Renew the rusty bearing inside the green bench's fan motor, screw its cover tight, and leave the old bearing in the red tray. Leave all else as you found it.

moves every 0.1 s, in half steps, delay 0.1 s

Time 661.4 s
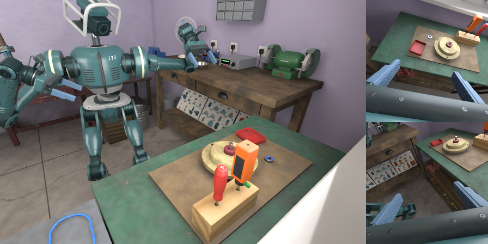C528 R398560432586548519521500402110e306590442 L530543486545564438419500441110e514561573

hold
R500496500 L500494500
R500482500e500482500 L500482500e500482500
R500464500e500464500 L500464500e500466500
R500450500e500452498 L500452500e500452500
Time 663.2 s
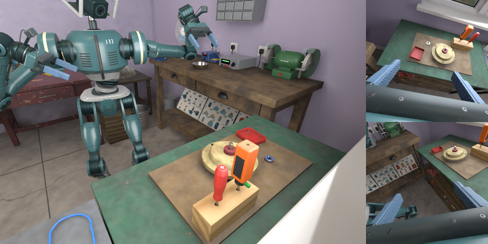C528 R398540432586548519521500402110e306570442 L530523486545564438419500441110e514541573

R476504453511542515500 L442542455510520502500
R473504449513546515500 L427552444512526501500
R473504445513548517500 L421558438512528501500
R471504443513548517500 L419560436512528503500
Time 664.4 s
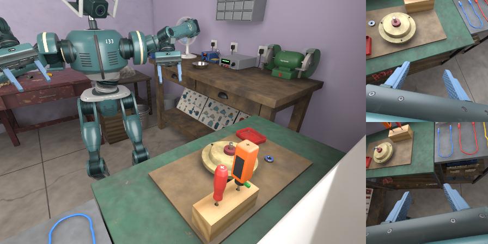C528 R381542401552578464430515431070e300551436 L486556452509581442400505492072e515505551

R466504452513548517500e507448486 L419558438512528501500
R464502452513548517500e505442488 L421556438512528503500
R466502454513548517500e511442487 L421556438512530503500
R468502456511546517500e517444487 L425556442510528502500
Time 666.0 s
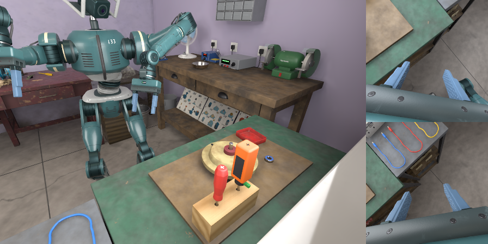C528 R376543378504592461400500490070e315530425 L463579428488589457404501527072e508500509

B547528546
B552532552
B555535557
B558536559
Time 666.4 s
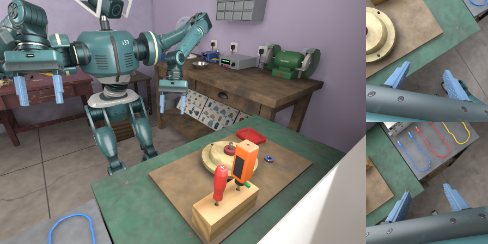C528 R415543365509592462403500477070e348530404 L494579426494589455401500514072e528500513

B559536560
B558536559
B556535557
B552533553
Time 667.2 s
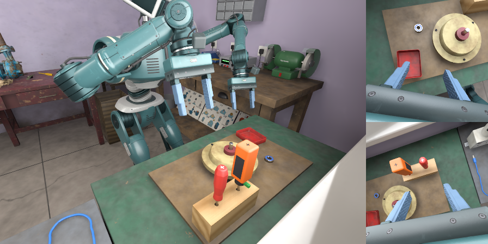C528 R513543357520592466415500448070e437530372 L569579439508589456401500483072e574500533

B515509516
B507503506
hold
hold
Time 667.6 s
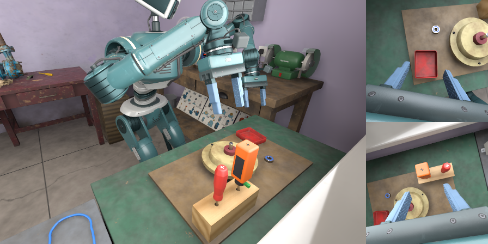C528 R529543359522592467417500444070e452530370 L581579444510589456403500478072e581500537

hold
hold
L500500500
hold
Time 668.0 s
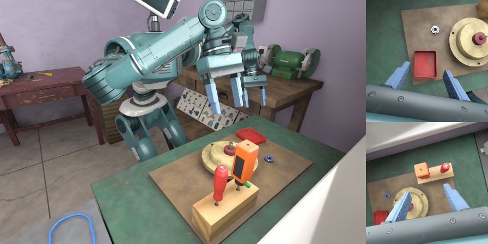C528 R528543358522592468417500444070e452530370 L580579444510589456403500478072e581500537

hold
L502500502
L506498506500498498500
L515494511502496498500
L525488521502496496500
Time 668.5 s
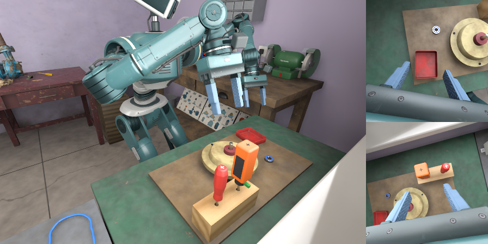C528 R529543358522592468417500444070e452530370 L581579444511589456403501477072e581500537

L536482532504492494500
L542478542504490490500e488480535
L549472552504488490500e484476541
L555468561506486490500e482478549
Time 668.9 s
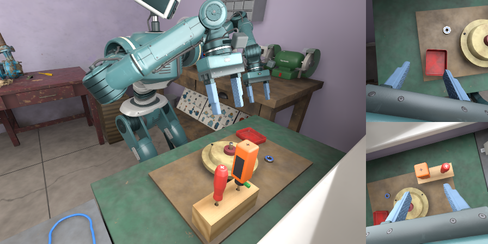C528 R529543358522592468417500444070e452530370 L589575452519589459404507471072e579497543

L558464571506482490500e481480555
L558462579506482490500e477482561
L556460585504480490500e473486567
L551462594504478492500e469492572
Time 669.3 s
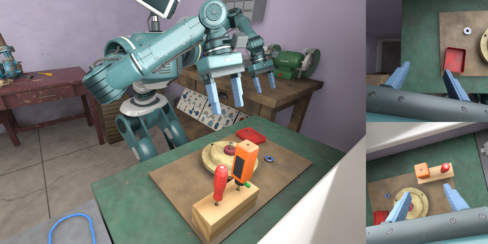C528 R529543358522592468417500444070e452530370 L601567467530589465409515460072e575493555

L543464596504478494500e468498576
L535468598502478496500e466506576
L527474597500480498500e466516578
L517482593500480500500e466526576
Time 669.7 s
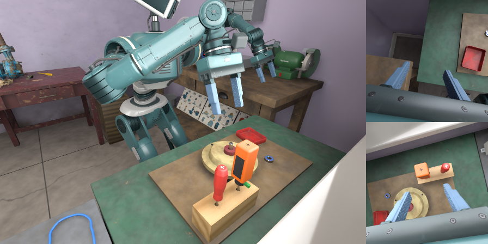C528 R529543358522592468417500444070e452530370 L609559487539588472418519447072e568493571

L506488586498482504500e467534570
L496496576496484506500e469544566
L487504563496488508500e475550559
L480512547494492510500e480558551
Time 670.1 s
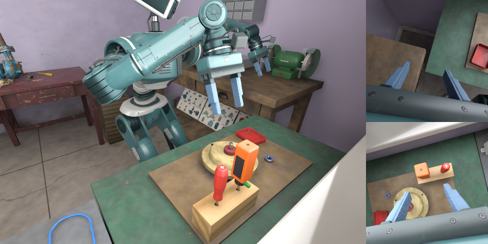C528 R529543358522592468417500444070e452530370 L610557505539588474424515437072e561501587

L474516533493498510500e486564541
L469518518493502510500e492568532
L464518504493506510500e499570520
L461518490495510512500e507568512
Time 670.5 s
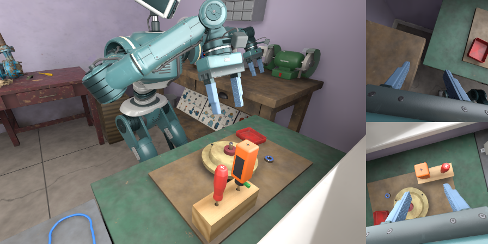C528 R529543358522592468417500444070e452530370 L604560511533589469424506435072e558514596

L457514480494514510500e512564501
L457512472494516508500e518562493
L456508466494518506500e521560485
L456506462496520506500
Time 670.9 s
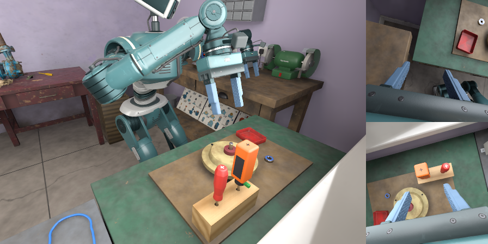C528 R529543358522592468417500444070e452530370 L596563506524590463418498443072e560528597

L458502460498522502500e529544475
L458500460498522500500
L460494464498522498500e523516471
L460494466500522500500e526526467
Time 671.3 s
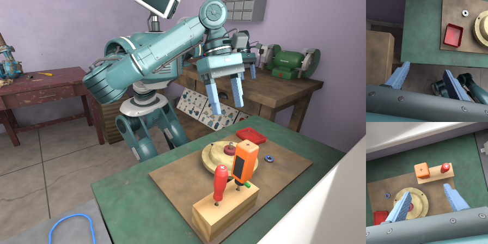C528 R529543358522592468417500444070e452530370 L587564498516589458410496457072e565538592

L468494470502520498500e525516471
L471494473502518496500e522512469
L475494477500516496500e517510475
L479494483500512498500e513506481
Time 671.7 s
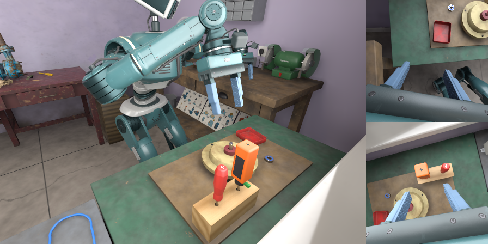C528 R529543358522592467417500444070e452530370 L580562492512590457405498470072e570542585

L485494487502508498500e513504483
L490496491502506498500e509502490
L494498494
L498500498500502500500
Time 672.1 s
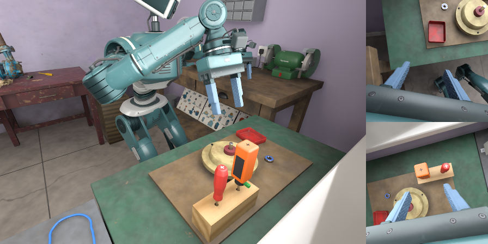C528 R529543358522592468417500444070e452530370 L577561490511590457403500476072e573543582

hold
hold
hold
R511514489508500506500e510494502 L501506482
R523530477519500513500e526484507 L504514462e522526459
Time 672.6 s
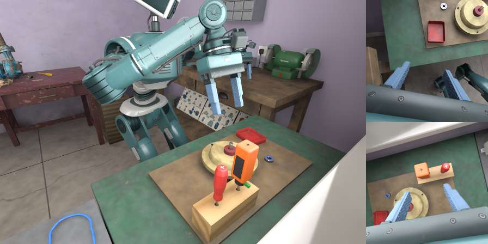C528 R529543358522592468417500444070e452530370 L577562489510590457403500476072e573543581

R536546464529498521500e549474512 L507524442
R540552458533498522500e569482519 L509528431
R540554458533500520500e583490524 L510528419
R534562464527500519500 L510532413
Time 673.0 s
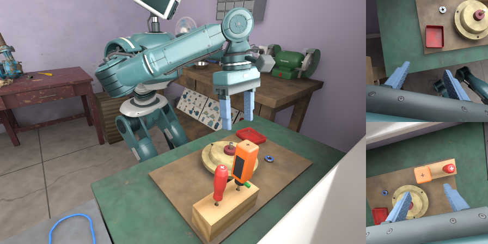C528 R535552352510598486418500443070e462526372 L579566479510590457403500476072e579550569

R523568479519500513500 L510534409
R510572492 L510536409
R502572498 L510532411498498498500
R500572498 L508530416
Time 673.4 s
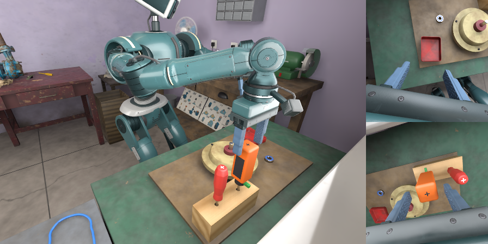C528 R540565347500600500418500443070e473529376 L581573460510590457403499476072e583556551

R500566500500498500500 L507528430
R500556500500498500460 L505520448
R500534502500500500460 L505510470
R500514502500500500460
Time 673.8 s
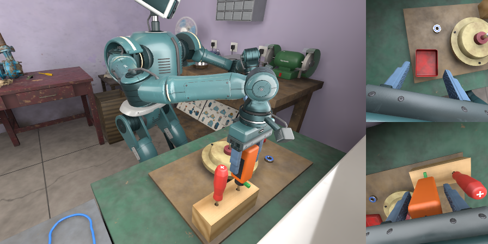C528 R540579347500600500418500443065e472536376 L583578445511590457403500475072e583559537

R500502500500500500460
R500500500500500500460
R502500500500500500490
R502500500500500500490
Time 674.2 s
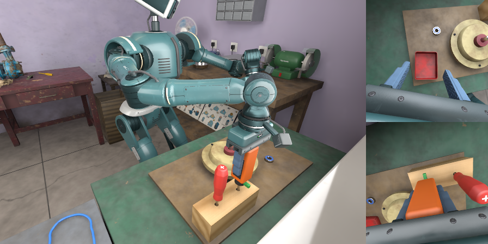C528 R540581347500600500418500443042e472536376 L583579444511589456403500475072e583559536

R500500500500500498490
hold
hold
R502500500
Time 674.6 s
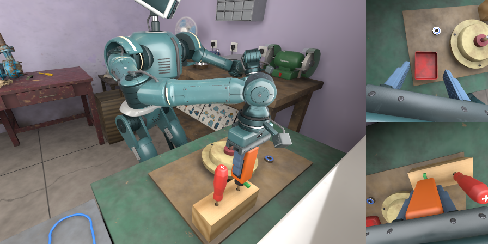C528 R540581347500600500418500443042e471536375 L583579444511589456403500475072e583559536

hold
hold
R502482500
R502462500
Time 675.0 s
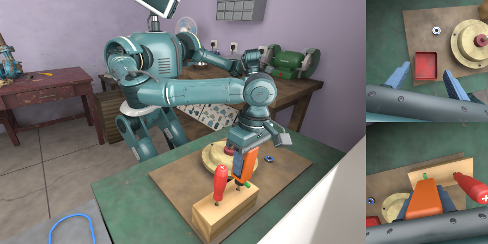C528 R540581347500600500418500443042e471536376 L583579444511589456403500475072e583559536

R502436500 L500500500
R500422500
R500416500
R502418506500500500500
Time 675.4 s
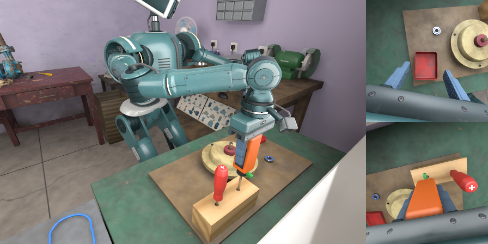C528 R540570347500600500418500443042e473531376 L583579444511589456403500475072e583559536

R518436531500494500500
R535460558500486500500
R548486580500480500500
R552500590500476500500e527492517
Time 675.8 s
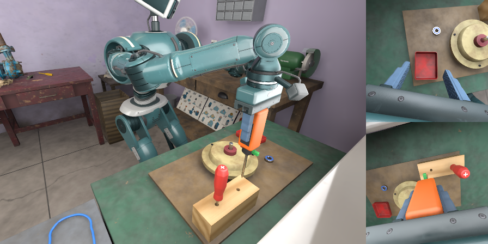C528 R544557353501600500421501439042e476525378 L583579444511589456403500475072e583559536

R553506596500476500500
R555504595500476500500
R555506595500476500500
R555508595500476500500
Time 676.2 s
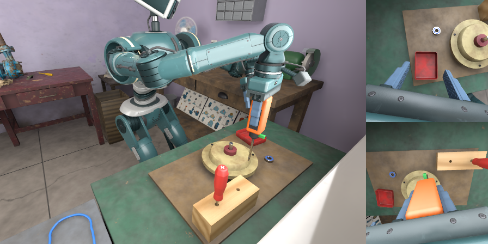C528 R555558372501600500432500426042e483524382 L583579444511589456403500475072e583559536

R555508593500478500500
R552512588500478500500
R539528568500482498500
R524544543500488498500
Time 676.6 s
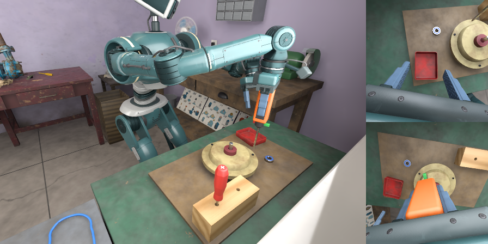C528 R566560392500600500446500416042e494525391 L583579444511589456403500475072e583559536

R511550517
R504544508
R500526502
hold
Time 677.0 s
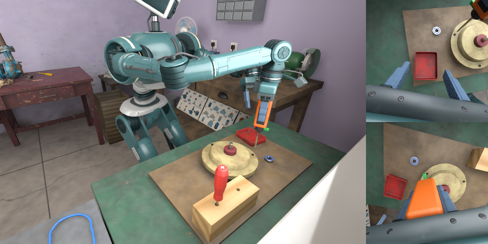C528 R570570398501600500451500413042e496529392 L583579444511589456403500475072e583559536

R498498498
hold
hold
R498504502
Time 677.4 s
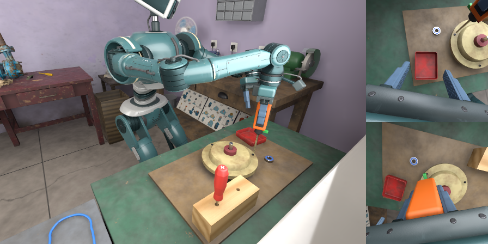C528 R570571397501600500450500413042e496530392 L583579444511589456403500475072e583559536

R496508502
R498512500
R500512500
R500512500
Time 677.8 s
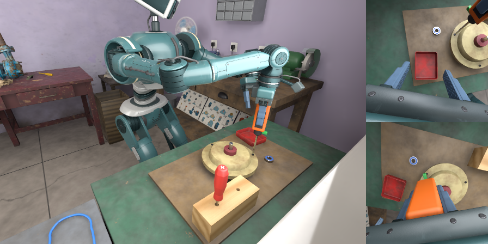C528 R569573398501600499450500413042e495531391 L583579444511589456403500475072e583559536

R498512500
R500516500
R500518498
hold
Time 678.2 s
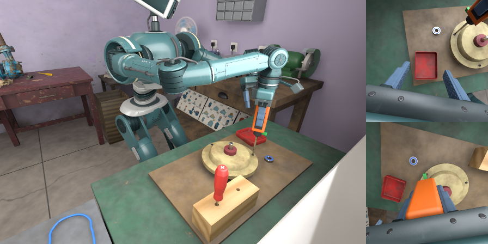C528 R569574398502600499450500413042e495532391 L583579444511589456403500475072e583559536

hold
hold
R500520498
hold
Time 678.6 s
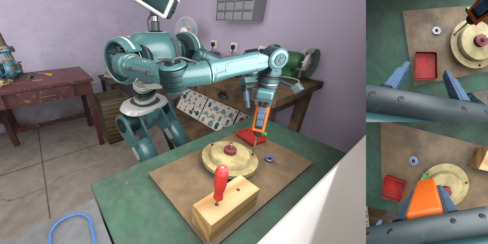C528 R569574398502600499450500413042e495532391 L583579444511589456403500475072e583559536

R500522498
hold
hold
hold
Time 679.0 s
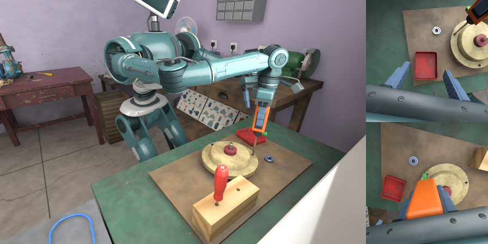C528 R569573398502600499450500413042e495532391 L583579444511589456403500475072e583559536

hold
R500522498
hold
hold
